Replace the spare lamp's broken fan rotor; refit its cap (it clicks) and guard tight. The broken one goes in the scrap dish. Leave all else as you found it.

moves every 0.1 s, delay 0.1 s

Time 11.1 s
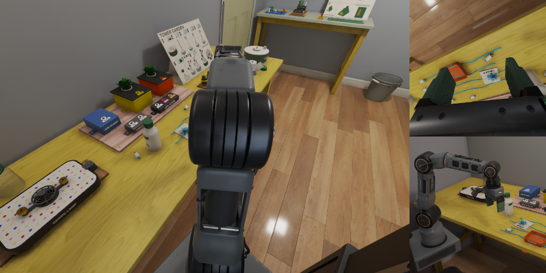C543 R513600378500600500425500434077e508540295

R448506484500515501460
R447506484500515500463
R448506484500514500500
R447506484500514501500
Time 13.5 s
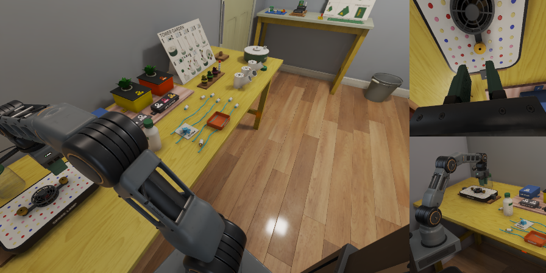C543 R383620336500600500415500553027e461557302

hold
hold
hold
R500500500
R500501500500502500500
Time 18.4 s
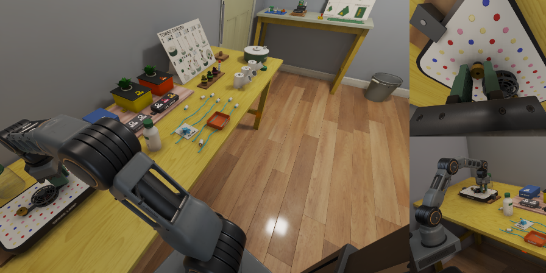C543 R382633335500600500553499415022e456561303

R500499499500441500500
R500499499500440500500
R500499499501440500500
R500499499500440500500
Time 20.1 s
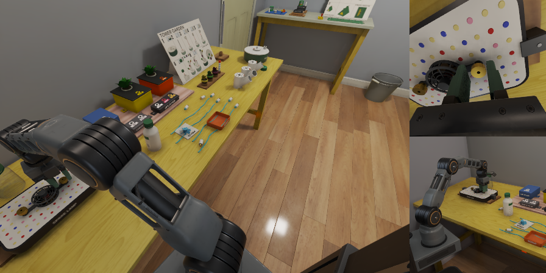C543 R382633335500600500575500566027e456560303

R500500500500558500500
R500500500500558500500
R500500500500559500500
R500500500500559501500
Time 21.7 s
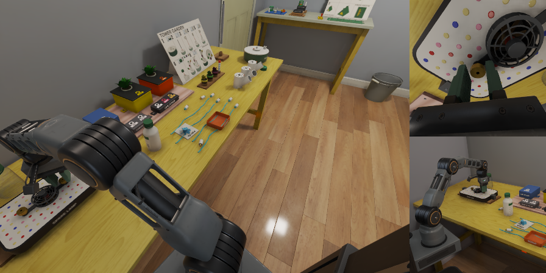C543 R382633335500600500406500465027e456561303

R500500500500558501500
R500500500500558500500
R500500500500559500500
R500500500500558501500
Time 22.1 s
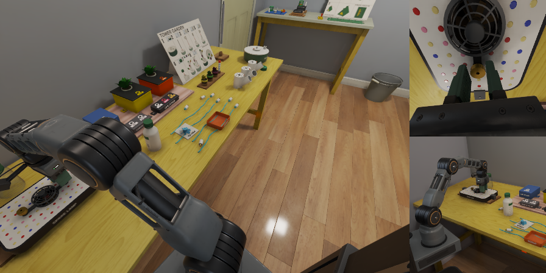C543 R382633335500600500413500550027e456560303

R500500500500558501500
R501500500500558500500
R500501500500554500500
R500501500500535501500
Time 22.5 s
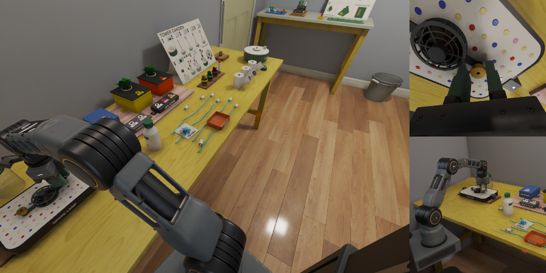C543 R382633335500600500483500598027e457560302

hold
R500500500500502500500
hold
hold
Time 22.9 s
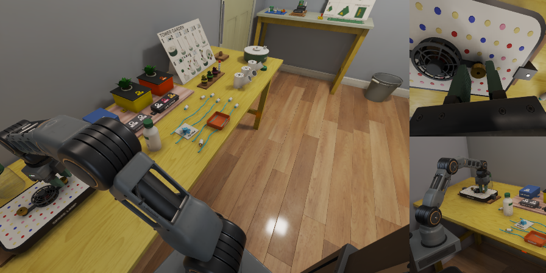C543 R382633335500600500514500599027e457560302

R500500500500499500492
R500500501500495500500
R500500501500474500500
R500500500500452499500
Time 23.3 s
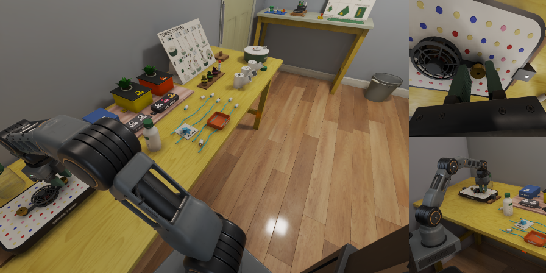C543 R382633335500600500506500600023e457560303

R500500500500443499500
R500500500500440500500
R500500500500440500500
R500500500500440500500
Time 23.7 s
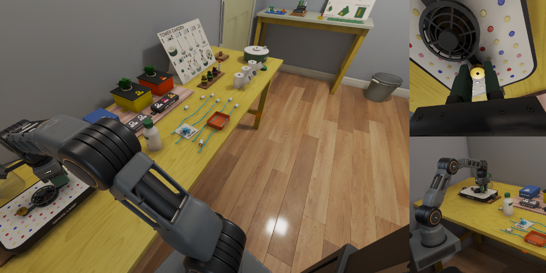C543 R382633335500600500429500570022e456561303

R500500500500440499500
R500500500500441499500
R500500500500440500500
R500500500500440500500
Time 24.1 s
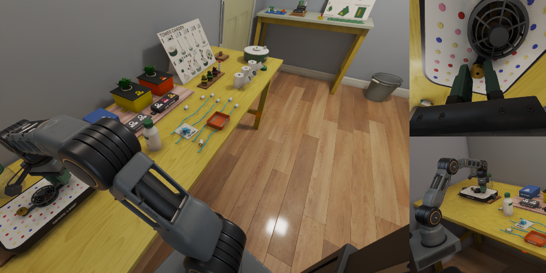C543 R382633335500600500401500488022e456561303

R500500500500440500500
R500500500500440500500
R500500500501440499500
R500500500501440499500
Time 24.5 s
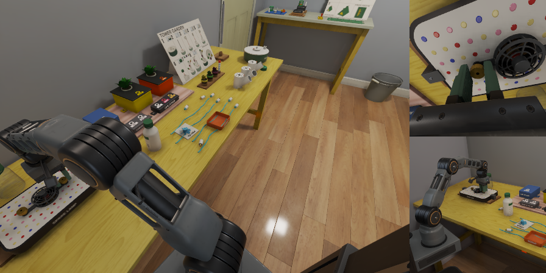C543 R382633335500600500448499415022e457560303

R500500500500440500500
R500500500500441500500
R500499500500440499500
R500499500500440499500
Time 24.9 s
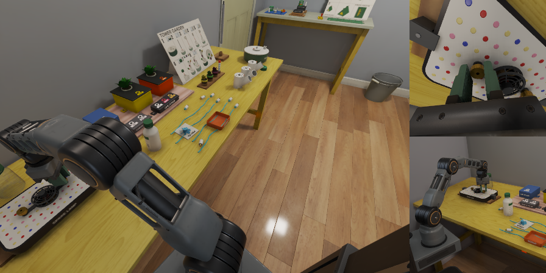C543 R382633335500600500534500406022e457560303

R500499500500440500500
R500498500500441500500
R500498500500441500500
R500497499500440500500
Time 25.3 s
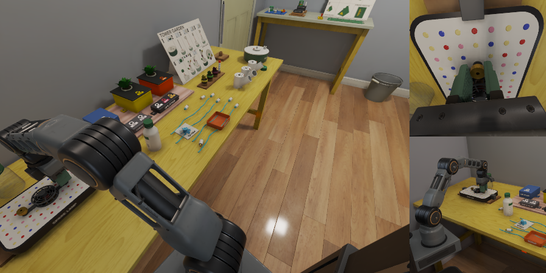C543 R382633335500600500595500468022e457561303

R500497499500440500500
R500497500500440500500
R500497500500440500500
R500497500500444500500
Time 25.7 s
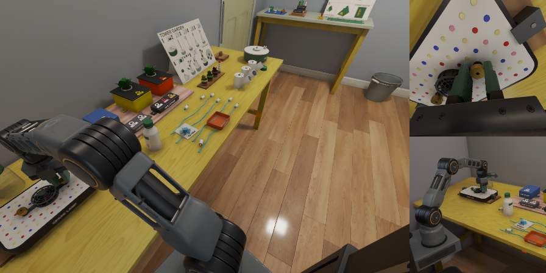C543 R382633335500600499584500554022e457561303

R500497500501465500500
hold
R500497499500498500500
hold
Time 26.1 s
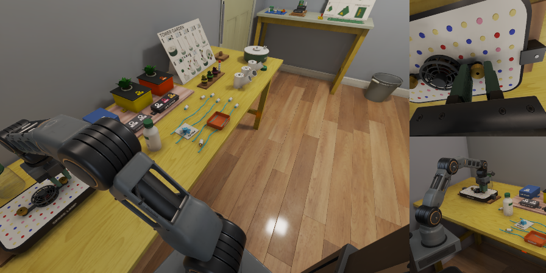C543 R382633335500600500554500584022e457560302

hold
R500498500500501500510
R500499500500505500505
R500499500500525501500
R500499500500548501500
R501501500500558500500
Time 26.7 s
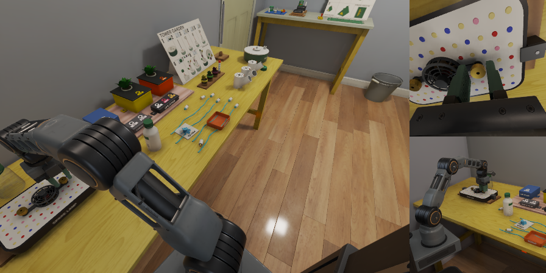C543 R381633335500600500567500574032e457560303

R501501500499560500500
R501501499499560500500
R500500500500560500500
R500500500500559500500
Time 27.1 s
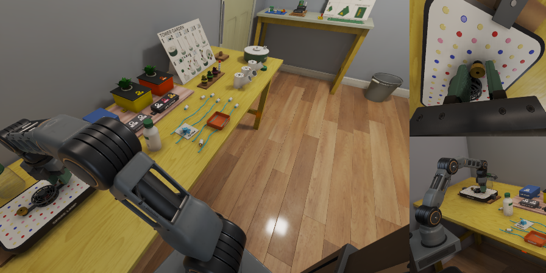C543 R382633335500600500600500495027e457560303

R500500500500559500500
R500500500500560500500
R500500500500560501500
R500500500500559501500
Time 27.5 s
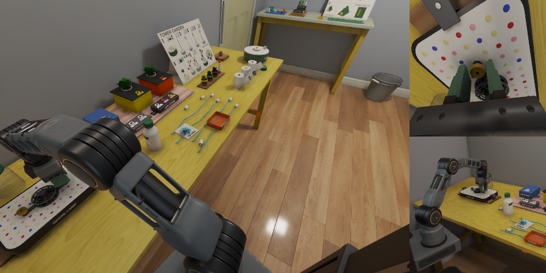C543 R382633335500600500559500419027e456561303

R500500500500560500500
R500500500500560500500
R500500500500560501500
R500500500500560501500
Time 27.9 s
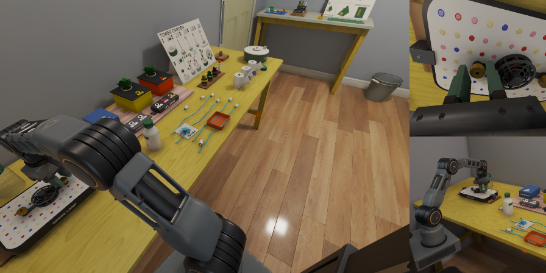C543 R382633335500600500473500404027e457560302

R500500500499560500500
R500500500499560500500
R500500501500560501500
R500500500500560501500
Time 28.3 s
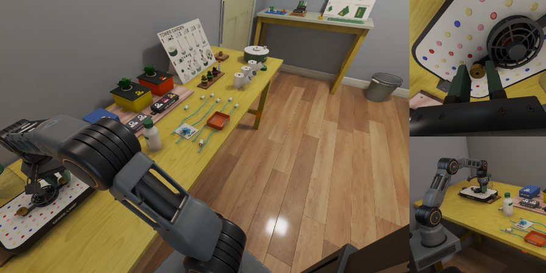C543 R382633335500600500408500461027e456561303

R501499500500560500500
R500500500500560500500
R500500500500560501500
R500500500500559501500
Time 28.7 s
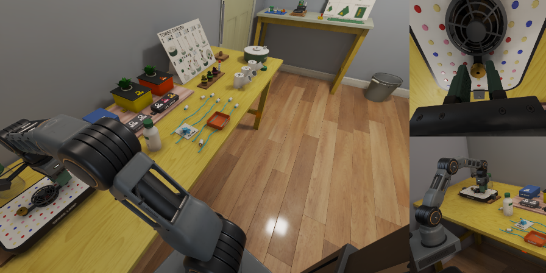C543 R382633335500600500412500548027e456561303

R500500500500560500500
R500501500500560500500
R500500500500556500500
R500499500500535501500
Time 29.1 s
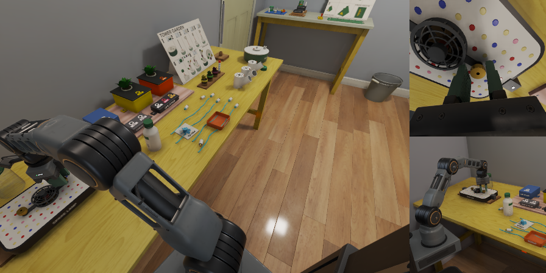C543 R382633335500600500483500598027e456561303

R500500500
R500500500500502500500
hold
hold
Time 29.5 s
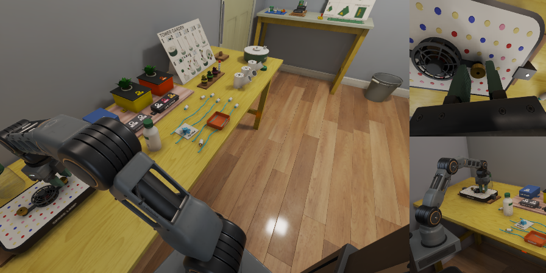C543 R382633335500600500514500599027e457560303

R501500500500499500492
R501501500
R500501500500499500500
R500500500500495500500
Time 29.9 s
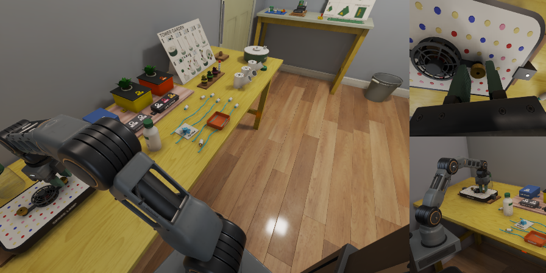C543 R382633335500600500513500599027e457560303

R500500500500474500500
R500500500500452500500
R500500500500443499496
R500500499500441499500
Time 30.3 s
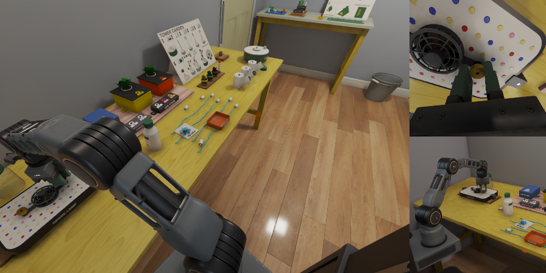C543 R382633335500600500476500597022e457560303

R500500499500440500500
R500500499500440500500
R500500499500440500500
R500500499500440499500
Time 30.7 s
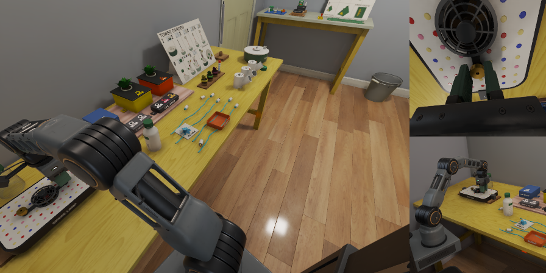C543 R382633335500600500409500542022e457560303

R500500499500440499500
R500500499500440499500
R500500499500440499500
R501500499500440499500
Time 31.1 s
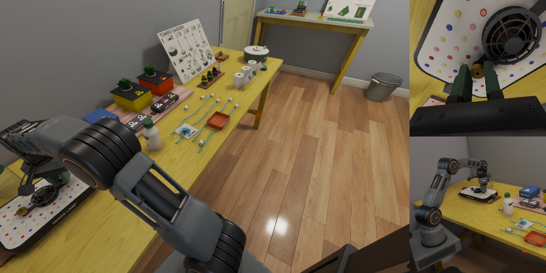C543 R382633335500600500410500456022e456560303

R501500499500440499500
R501500499500441499500
R501500499500440499500
R501500499500440499500
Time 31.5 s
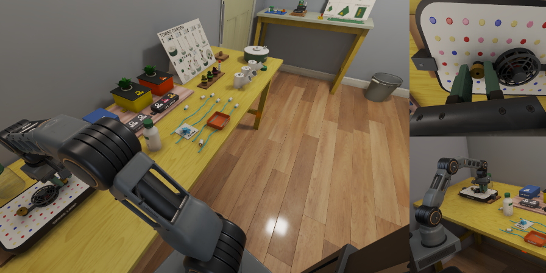C543 R382633335500600500479500402022e457560302

R501499499500440499500
R501499500500440499500
R501499500500440500500
R501498500500440500500
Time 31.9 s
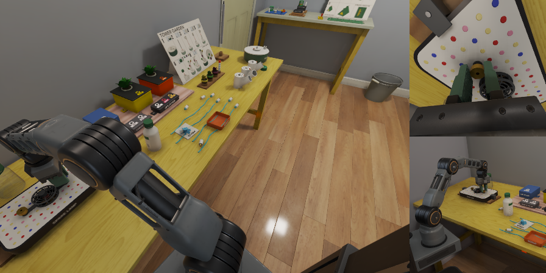C543 R382633335500600500563500423022e457561303

R500498500501440500500
R500499500501441499500
R500499500500440499500
R500499500500440500500
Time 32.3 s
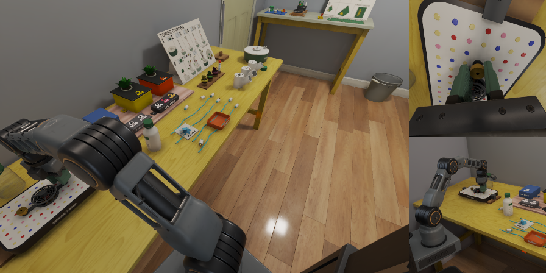C543 R382632335500600500600500501022e457560302

R500499500500440500500
R500499500500445500500
R500500500500465500500
R500500500500487500500
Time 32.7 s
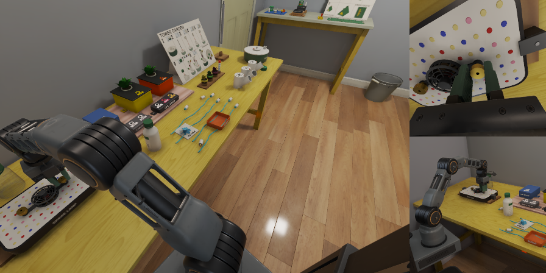C543 R382632335500600500563500578022e457560302

R500500500
hold
R500499500500501500504
R500498500
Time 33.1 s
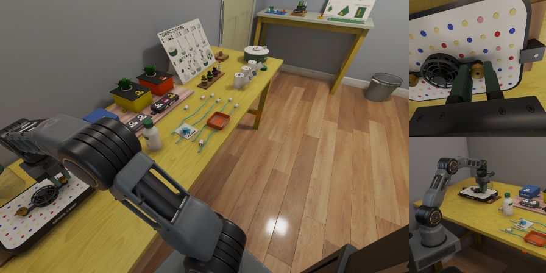C543 R382632335500600500554500584022e457560302

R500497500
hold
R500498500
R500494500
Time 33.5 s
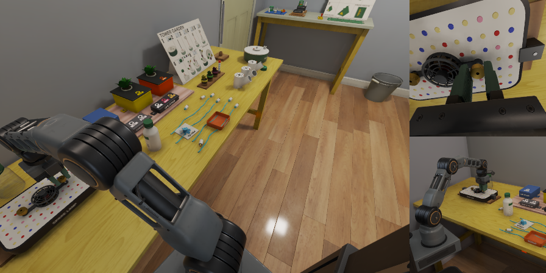C543 R382631335500600500554500584022e457560302

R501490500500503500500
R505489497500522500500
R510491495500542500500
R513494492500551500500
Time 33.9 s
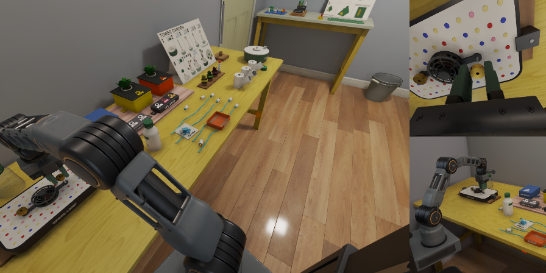C543 R383628334500600500572500570023e458559302

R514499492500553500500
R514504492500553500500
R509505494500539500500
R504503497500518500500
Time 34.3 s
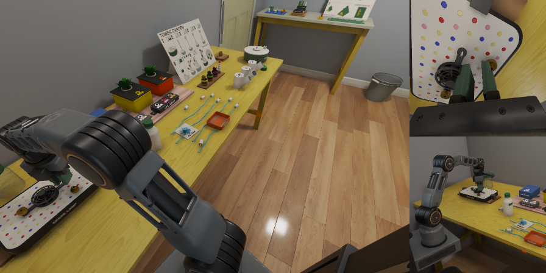C543 R389628331500600500600500500016e463554299

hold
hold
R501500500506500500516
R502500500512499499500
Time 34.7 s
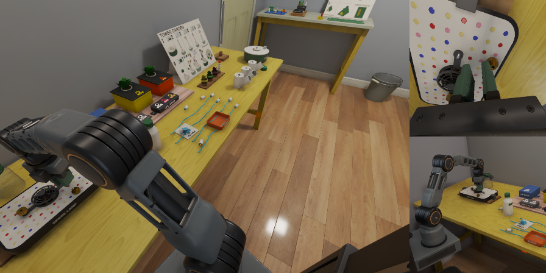C543 R389628331500600501600500492016e464553299

R504499499519498499500
R506500499526497498500
R508501498531497498500
R508501498534496498500
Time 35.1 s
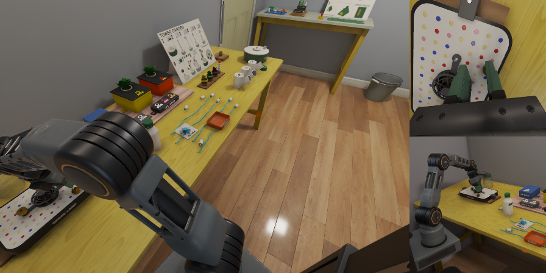C543 R392628330502594533600500495030e466551293

R507500498533496499500
R506500497529496500500
R504501498522497500500
R503500499516499500500
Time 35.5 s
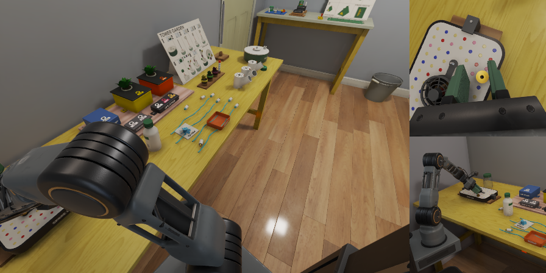C543 R395629329499570572600500501032e467549286

R501500500509500500500
hold
hold
hold
R501504501
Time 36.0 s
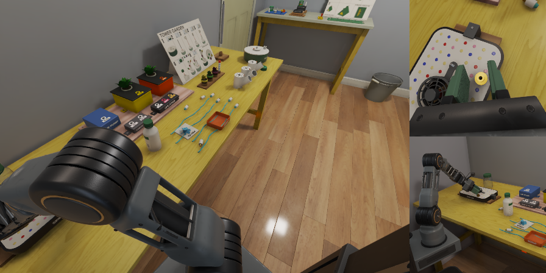C543 R395629329499561579600500501032e465550284

R501508502
R501509502
R501508501
R500507500
